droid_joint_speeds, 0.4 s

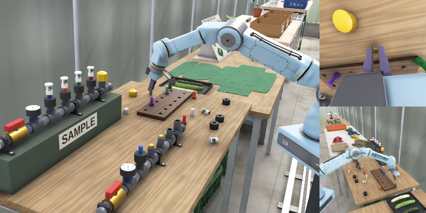R joints 42 63 -19 55 9 56 -33, 539 -558 40, 20 -20 -96, -70 -71 0, 12. Torso joints 512. Base. Camera 1078 882 571, -35 -86 -37, -93 36 5

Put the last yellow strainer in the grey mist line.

[-0.12, -0.25, -0.08, 0.14, -0.06, 0.14, 0.02, 0.87, 0.001, 0.000, 0.000, 0.000]
